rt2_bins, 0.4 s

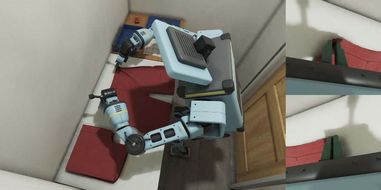R 646 -184 52, 43 16 -89, -1 -98 -18, 3. L 648 144 53, 42 -17 -89, -1 -98 17, 8. Base. Camera 279 635 1059, 10 -51 -85, -98 -21 0

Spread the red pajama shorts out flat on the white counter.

0 128 128 128 128 128 128 252 128 128 128 128 128 128 241 128 128 128
